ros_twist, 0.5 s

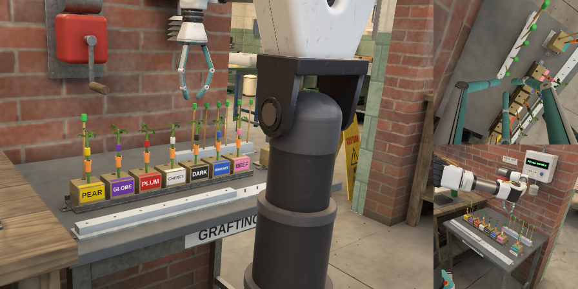R 636 -133 214, 0 0 -100, -99 -12 0, 30, tips 0 -21 199, 19 11 200, -18 10 200. Camera -446 414 401, 83 -49 -27, -50 -86 5

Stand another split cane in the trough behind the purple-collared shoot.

twist: {linear: {x: 0.007, y: -0.015, z: -0.021}, angular: {x: 0.00, y: 0.00, z: 0.00}}
gripper: {position: 0.029}
thumb: {thumb_x: 0.000, thumb_y: 0.000, thumb_z: 0.000}
index: {index_x: 0.000, index_y: 0.000, index_z: 0.000}
middle: {middle_x: 0.000, middle_y: 0.000, middle_z: 0.000}
